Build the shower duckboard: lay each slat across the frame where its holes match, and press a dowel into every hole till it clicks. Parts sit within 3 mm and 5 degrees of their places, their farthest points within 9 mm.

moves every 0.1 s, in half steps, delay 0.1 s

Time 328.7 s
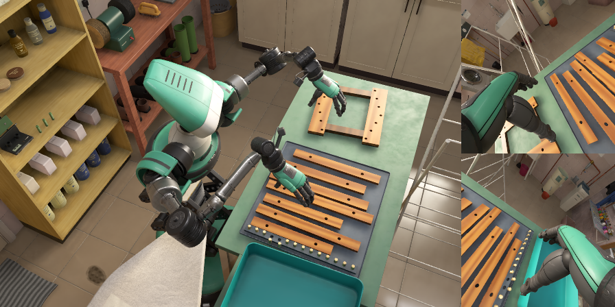C551 R528794445500600500589500454096t515488623i521606624m504606625r487607622l472604602e445777404 L566789533500600500411499546096t515512623i521394624m504394625r487393622l472396602e521791609

hold
R498492500 L498492500
R496474503e504492503 L496474503e512502486
R496456503500500498500e505482507 L496458503500500498500e517502474
R498450500e503472508 L498452502e516494472
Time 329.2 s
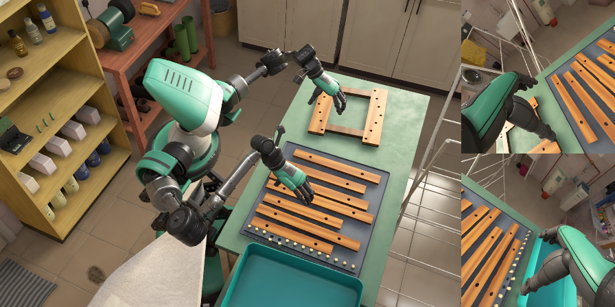C551 R528789445501600500589499454096t515488623i521606624m504606625r487607622l472604602e445775405 L565784534500600500411500546096t515512623i521394624m504394625r487393622l472396602e523791606

R498458500e501468508 L498456500500500500500e513486474
R500464500e499466508 L502462498e509486477
R504480497500500502500e497474504 L504480497e506494481
R506496497e500492502 L504496499e506506483
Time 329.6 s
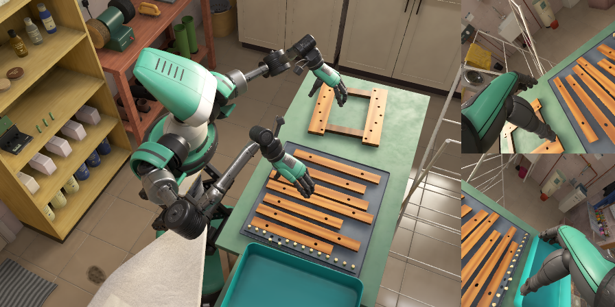C551 R528781445501600500589499454096t515488623i521606624m504606625r487607622l472604602e445769406 L565776534500600500411500546096t515512623i521394624m504394625r487393622l472396602e525788601

L504504499500500502500
R500504500
hold
hold
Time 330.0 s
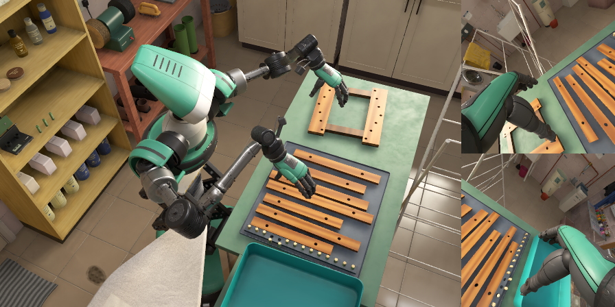C551 R529782445500600500589500454096t515488623i521606624m504606625r487607622l472604602e445769406 L566777533499600500411499546096t515512623i521394624m504394625r487393622l472396602e526789600

hold
Li501500500r500505501
Lm501500500r500528499l501515506
Li502500500m502500500r501560478l505546502
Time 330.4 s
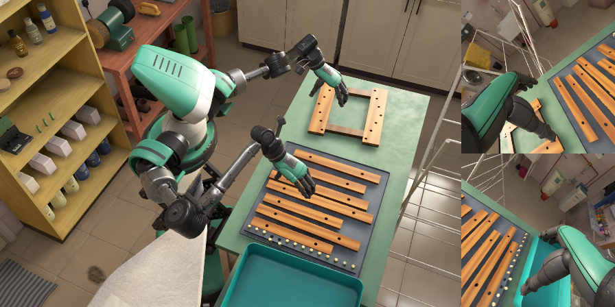C551 R528782445500600500589500454096t515488623i521606624m504606625r487607622l472604602e445769406 L566777533499600500411499546096t515512623i522395624m504394625r487403623l472399604e526789600

Lr502558452l507563477
L498498500r504533448l506546454
Ll503517460
Ll501500479
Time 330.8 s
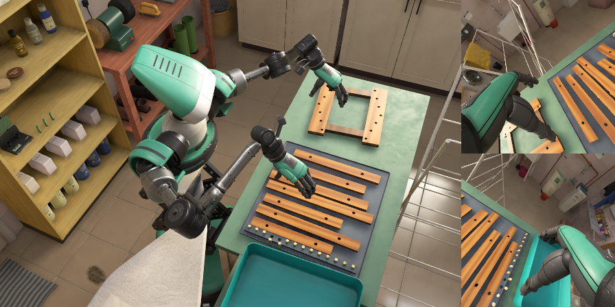C551 R528782445500600500589500454096t515488623i521606624m504606625r487607622l472604602e445769406 L566777533499600500411499546096t515512623i523394624m506394625r490460569l479462567e526789600

Ll501500495
R497500494 L499502496500502500500t500496501i501507501m500504500l501500497
R489504481 L494512489500508500500t500490501i501513501m500510500e495498509
R479508462 L491524477500514500500t500489501i500514501m500512500e490498517
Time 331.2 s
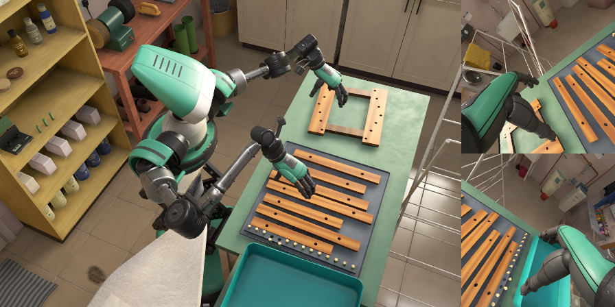C551 R528782443500600500589500454096t515488623i521606624m504606625r487607622l472604602e444770405 L565778532499600500412499548092t515508624i524402625m506398625r490460567l479461560e526789601

R468514444 L485536466500522500500t500488500i500512500m500512500
R456518429 L482546458500530500500t500488500i500511500m500512500
R449520418 L481554450500536500500t500487500i500511500m500512500
R441520417 L481556448500536500500t500487500i500505500m500512500
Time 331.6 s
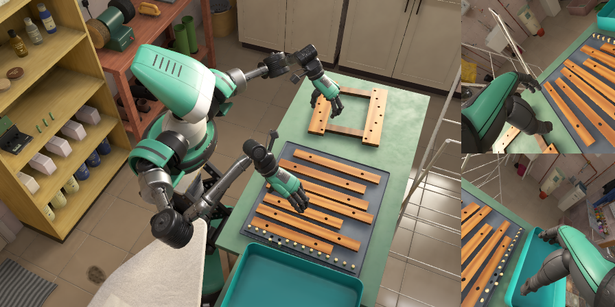C551 R519786429501600500589500454096t515488623i521606624m504606625r487607622l472604602e431774399 L562787524499600501424499565061t515492624i524418626m506414625r490460567l479461560e525792602

R435520420 L481558446500536500500t500495500i500505500m500505500
R428520425 L479558446498536498500t500497500m500505500
R421520432 L479558448498538500500t500501500i500501500m500501500r500499499
R415520438 L479558448500538500500t500490499i499505499m500506499r500499498l500500498
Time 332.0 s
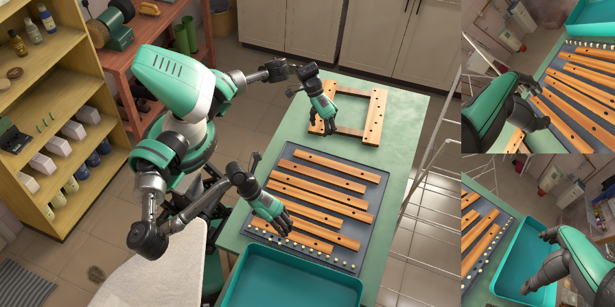C551 R505790413501600500589499454096t515488623i521606624m504606625r487607622l472604602e411780395 L558800513500600501444499583049t515486624i524422626m506422625r490460566l479461560e525798600

R412518447 L481558448500536500500t500497500i500501500m501501500r500499500l500500499
R409518451 L481560446500536500500t500492499i500505499m500504499r500500499
R406516458 L481558448500536500500t500503500i500499500m500499500r500500501l500500501
R403516464 L479558448498538500500
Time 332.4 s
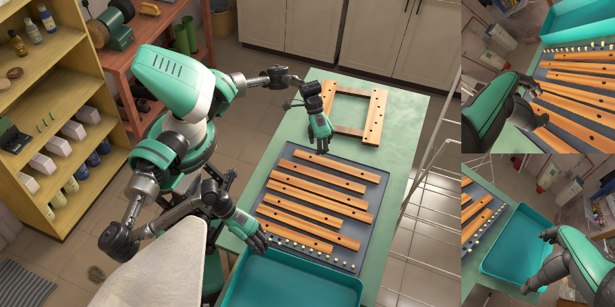C551 R486794402501600500589499454096t515488623i521606624m504606625r487607622l472604602e388784398 L554812501500600501468499595039t515479624i524426625m506425625r490460565l479461559e527804594

R401516469 L479558448498538500500
R403514470 L481560446500536500500
R414512473e420518549 L481558446500536498500
R428512477 L481558446498536498500
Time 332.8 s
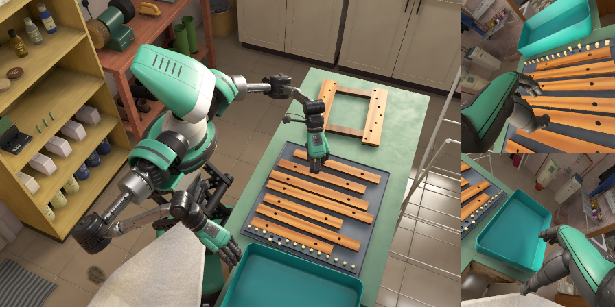C551 R466797396501600500589499454096t515488623i521606624m504606625r487607622l472604602e367787408 L550825490500600501495499600044t515483624i523424625m506424625r490460566l478461560e528811586

R449508482 L481558448498536500500
R468506490 L481560448500536500500
R487502496 L481560448500536500500
L481556448500536500500
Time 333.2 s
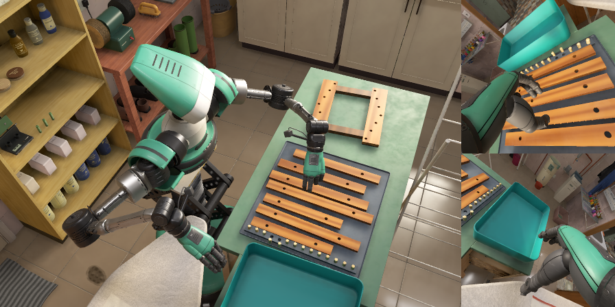C551 R458799393501600500589499454096t515488623i521606624m504606625r487607622l472604602e361789413 L546838479500600501522499598044t515483624i523424625m506424625r490460566l478461560e528816576

L482550454500532500500
L485542462500526500500
L490530473498518498500
L494518483498512498500
